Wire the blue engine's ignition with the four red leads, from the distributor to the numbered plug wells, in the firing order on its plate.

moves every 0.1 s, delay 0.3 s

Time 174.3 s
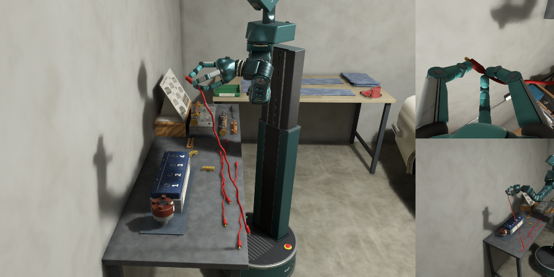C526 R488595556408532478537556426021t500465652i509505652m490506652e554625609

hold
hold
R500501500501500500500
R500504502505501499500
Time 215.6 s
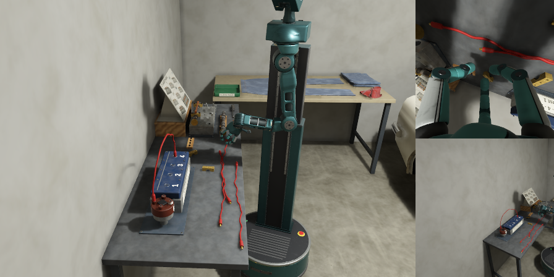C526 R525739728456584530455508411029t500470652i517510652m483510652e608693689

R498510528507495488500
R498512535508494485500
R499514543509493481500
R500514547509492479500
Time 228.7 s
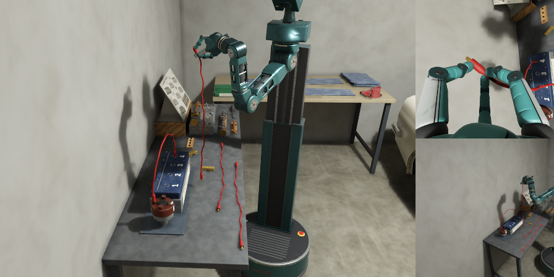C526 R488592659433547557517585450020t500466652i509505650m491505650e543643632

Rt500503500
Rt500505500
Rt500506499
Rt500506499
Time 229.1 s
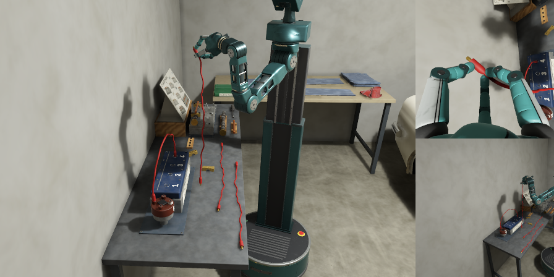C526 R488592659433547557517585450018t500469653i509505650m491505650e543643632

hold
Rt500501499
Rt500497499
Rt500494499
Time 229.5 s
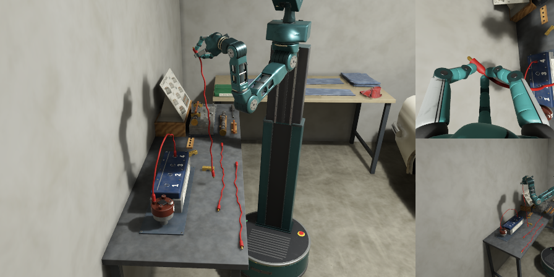C526 R488592659433547557517585450014t500474652i509505650m491505650e543643632

Rt500492500
Rt500493501
Rt500498501
Rt500502501
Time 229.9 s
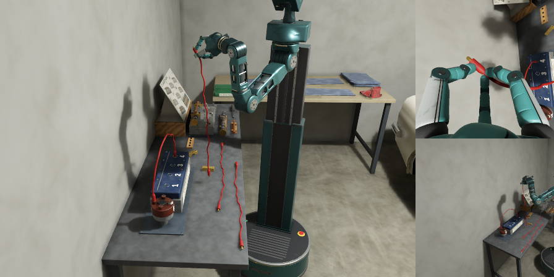C526 R488592659433547557517585450017t500471651i509505650m491505650e543643632

Rt500504501
hold
Rt500503500
Rt500505499
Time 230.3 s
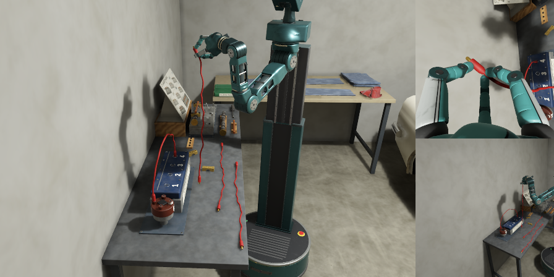C526 R488592659433547557517585450019t500468652i509505650m491505650e543643632

Rt500506498
Rt500506498
hold
Rt500501499
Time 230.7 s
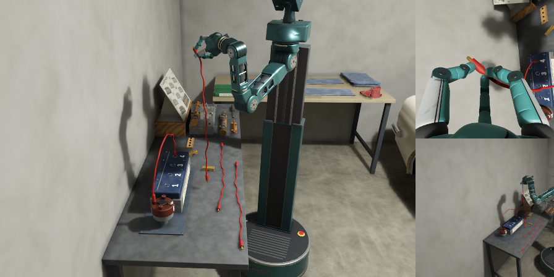C526 R488592659433547557517585450016t500471653i509505650m491505650e543643632

Rt500497500
Rt500494501
Rt500491502
Rt500492503
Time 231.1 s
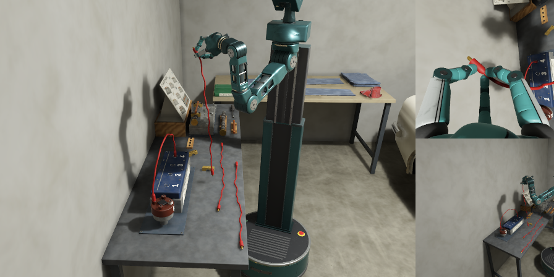C526 R488592659433547557517585450014t500475651i509505650m491505650e543643632

hold
Rt500501501
Rt500505499
Rt500506499
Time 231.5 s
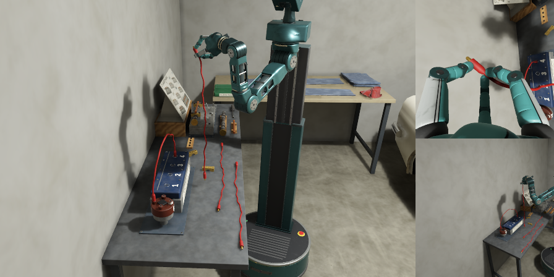C526 R488592659433547557517585450020t500466653i509505650m491505650e543643632

Rt500508497
Rt500509496
Rt500509496
Rt500505498
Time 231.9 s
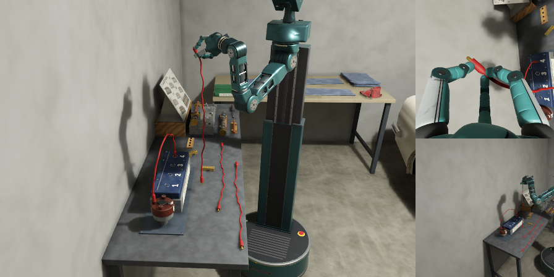C526 R488592659433547557517585450018t500469653i509505650m491505650e543643632

Rt500500501
Rt500493503
Rt500488505
Rt500485504
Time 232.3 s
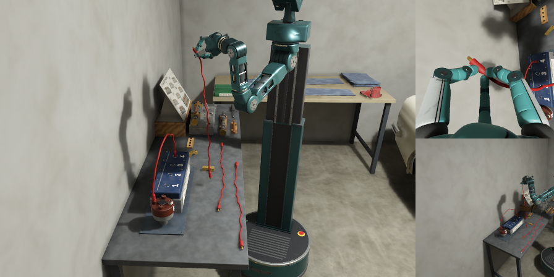C526 R488592659433547557517585450012t500478650i509505650m491505650e543643632

Rt500487503
Rt500494501
Rt500504499
Rt500509498
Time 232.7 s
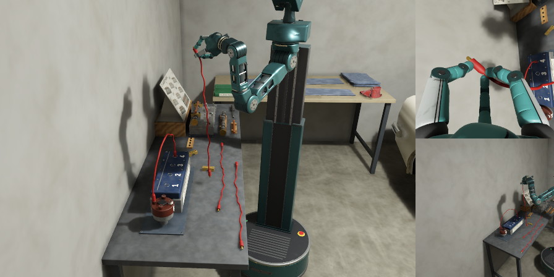C526 R488592659433547557517585450022t500462655i509505650m491505650e543643632

Rt500509498
Rt500507498
Rt500508497
Rt500508497
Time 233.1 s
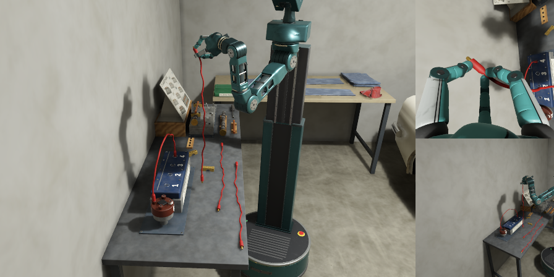C526 R488592659433547557517585450019t500466654i509505650m491505650e543643632

Rt500507497
Rt500503499
Rt500498501
Rt500493503
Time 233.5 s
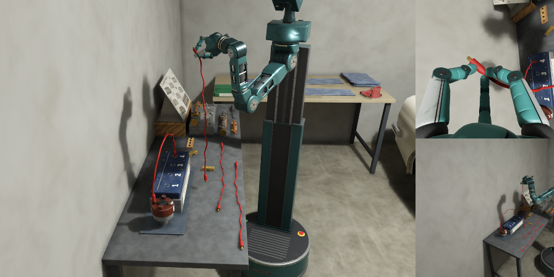C526 R488592659433547557517585450014t500475651i509505650m491505650e543643632

Rt500489504
Rt500488504
Rt500491502
Rt500498500
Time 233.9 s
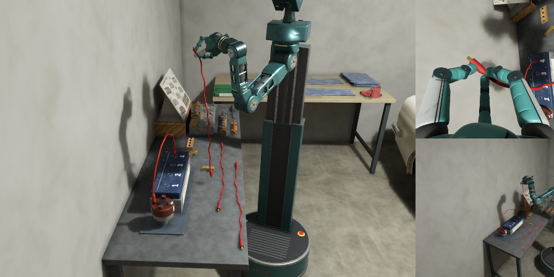C526 R488592659433547557517585450016t500472652i509505650m491505650e543643632

Rt500505498
Rt500507498
hold
Rt500506499
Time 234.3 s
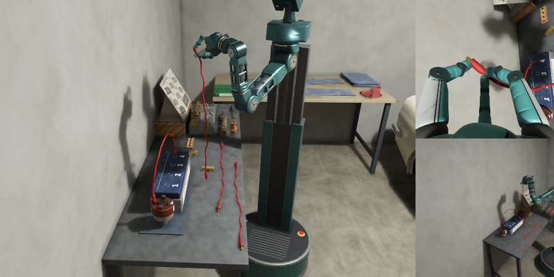C526 R488592659433547557517585450022t500463654i509505650m491505650e543643632

Rt500507498
Rt500508498
Rt500507498
Rt500503499
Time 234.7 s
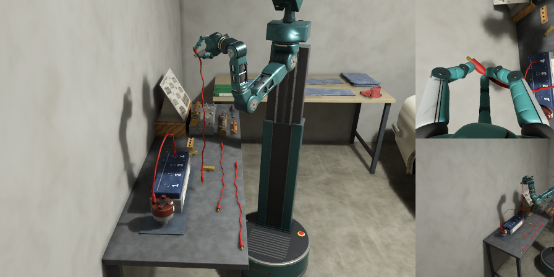C526 R488592659433547557517585450017t500470653i509505650m491505650e543643632

Rt500498500
Rt500493501
Rt500489502
Rt500488502
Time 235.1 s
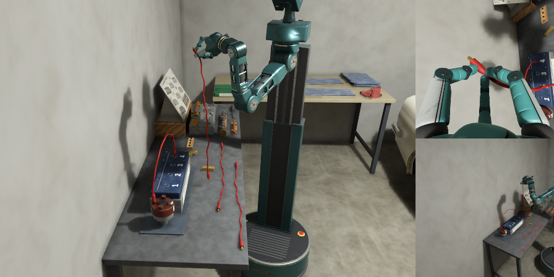C526 R488592659433547557517585450013t500476651i509505650m491505650e543643632

Rt500492502
Rt500500501
Rt500506500
Rt500507499
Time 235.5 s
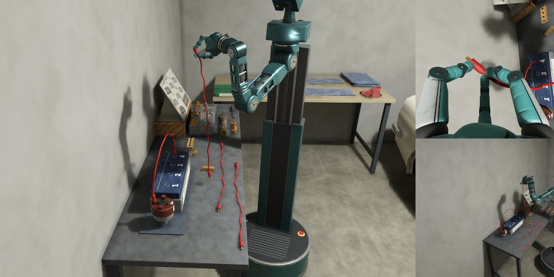C526 R488592659433547557517585450021t500463653i509505650m491505650e543643632

Rt500505499
Rt500506498
Rt500507498
Rt500508497
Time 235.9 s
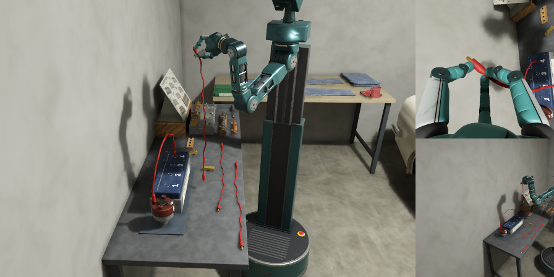C526 R488592659433547557517585450018t500469653i509505650m491505650e543643632

Rt500505498
Rt500501499
Rt500496501
Rt500492503
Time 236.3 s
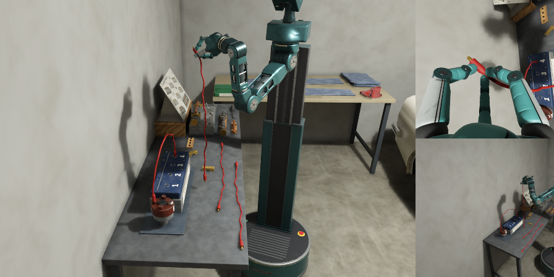C526 R488592659433547557517585450013t500475651i509505650m491505650e543643632

Rt500489504
Rt500489504
Rt500493502
Rt500501500
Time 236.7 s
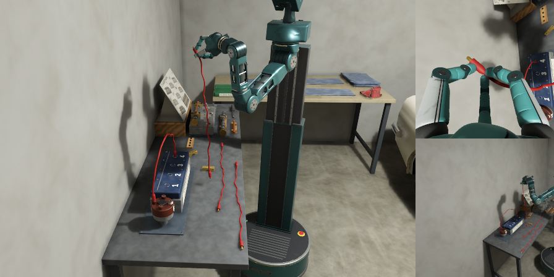C526 R488592659433547557517585450016t500471652i509505650m491505650e543643632

Rt500506498
Rt500507498
Rt500509497
Rt500510496
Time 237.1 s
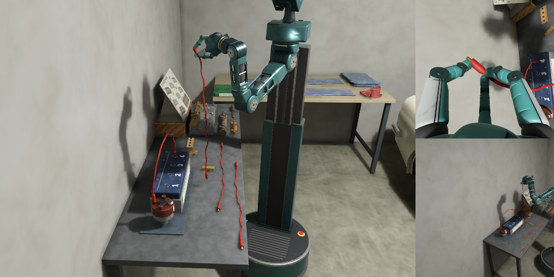C526 R488592659433547557517585450021t500464655i509505650m491505650e543643632

Rt500510496
hold
Rt500501500
Rt500494503
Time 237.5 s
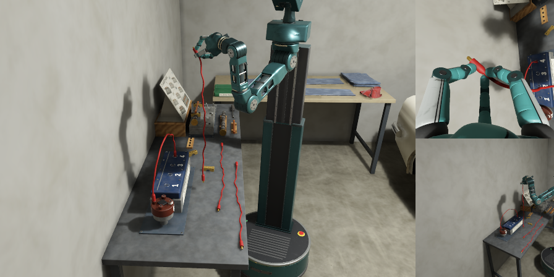C526 R488592659433547557517585450014t500475651i509505650m491505650e543643632

Rt500488505
Rt500483505
Rt500485503
Rt500491501
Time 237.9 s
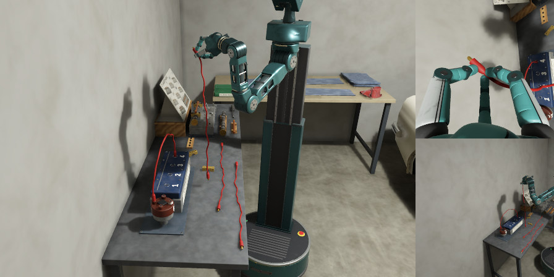C526 R488592659433547557517585450014t500475651i509505650m491505650e543643632

Rt500503499
Rt500510498
Rt500510498
Rt500507498
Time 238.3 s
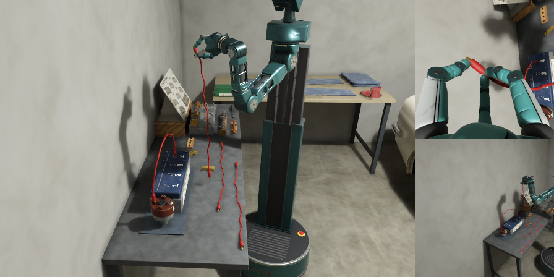C526 R488592659433547557517585450024t500459655i509505650m491505650e543643632

Rt500506498
Rt500507498
Rt500507498
Rt500506499
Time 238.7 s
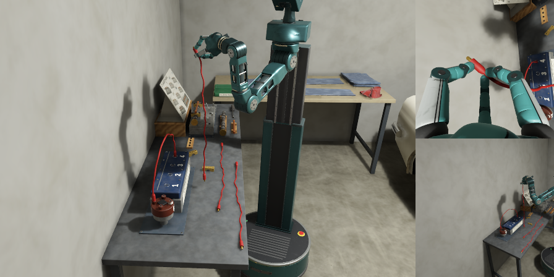C526 R488592659433547557517585450018t500469653i509505650m491505650e543643632

Rt500502500
Rt500498501
Rt500493502
Rt500490502
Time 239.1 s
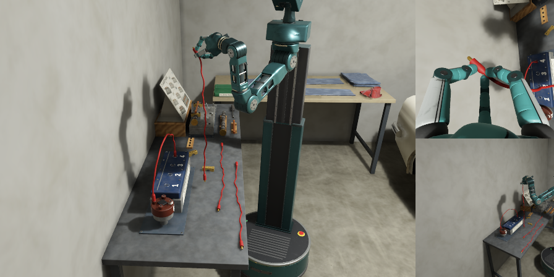C526 R488592659433547557517585450013t500476651i509505650m491505650e543643632

Rt500488501
hold
Rt500499500
Rt500505500
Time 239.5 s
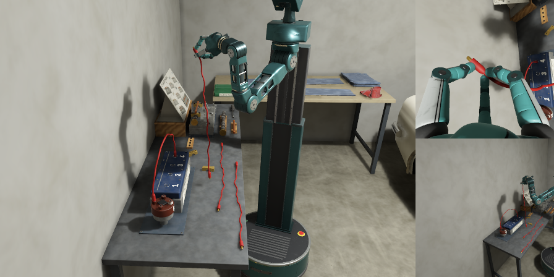C526 R488592659433547557517585450018t500468653i509505650m491505650e543643632

Rt500507500
Rt500505499
Rt500504499
Rt500506499
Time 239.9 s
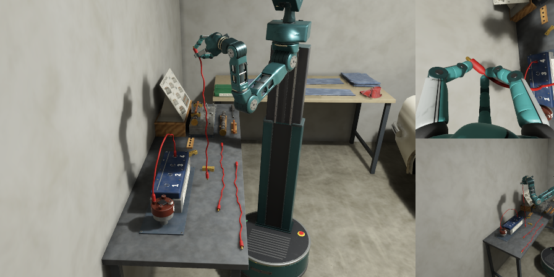C526 R488592659433547557517585450019t500467653i509505650m491505650e543643632

Rt500507499
Rt500507499
Rt500504499
Rt500499499
